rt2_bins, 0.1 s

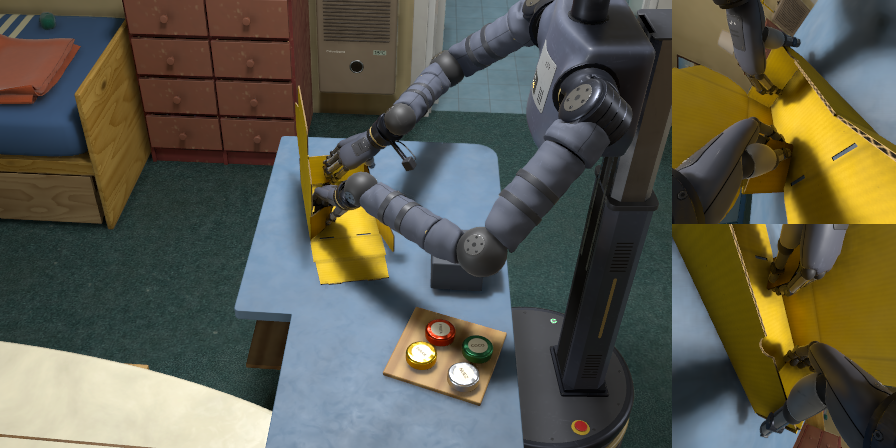R 525 -119 39, 13 -52 -84, 90 41 -12, 95, tips 15 -9 124, 21 101 125, 4 100 125, -12 103 121, -28 100 105. L 580 65 23, 35 1 -94, -24 97 -8, 0, tips 19 -59 121, 19 -74 125, 3 -57 129, -11 -51 119, -24 -85 109. Base. Camera 505 1546 1236, 3 -77 -63, -100 -2 -2

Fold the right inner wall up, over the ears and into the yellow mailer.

0 128 128 128 128 128 128 12 128 128 128 128 128 128 128 128 128 128 128 128 128 128 128 128 128 128 128 128 128 255 128 128 128 128 128 128 128 128 128 128 128 128 128 128 128 128 128 128
